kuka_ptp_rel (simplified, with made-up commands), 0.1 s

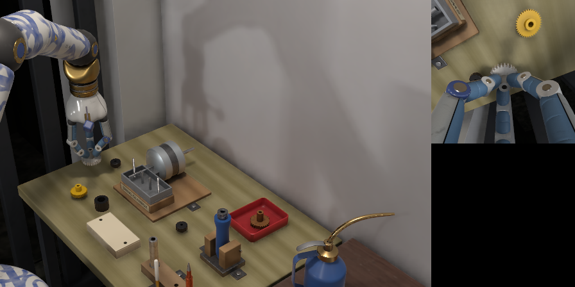R joints -42 41 0 80 1 59 -87, 466 362 73, 0 0 -100, -62 79 0, 8, tips 0 -11 147, 12 7 147, -10 6 146. Torso joints 429. Base. Camera -40 -891 950, 47 70 -55, 83 -56 0

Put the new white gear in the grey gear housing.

PTP_REL {A1 1.96, A2 -1.95, A3 0.01, A4 0.75, A5 -0.02, A6 1.20, A7 -1.94}
GRIP(0.0)
SET_index({index_x -1.0, index_y 0.0, index_z 0.0})
